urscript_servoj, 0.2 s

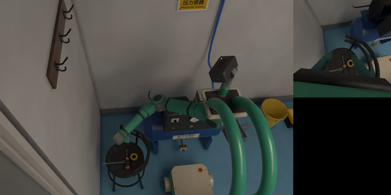R joints -45 66 -96 84 -129 104 150, 210 591 750, 44 -10 -89, -32 -95 -5, 84. Camera -672 532 2543, 57 -7 -82, -10 -99 2
servoj([-0.7811, 1.1543, -1.6682, 1.4633, -2.2569, 1.8156, 2.6138])
rq_move(89)

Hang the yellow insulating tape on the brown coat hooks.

servoj([-0.8101, 1.0745, -1.6419, 1.4427, -2.2425, 1.8540, 2.7757])
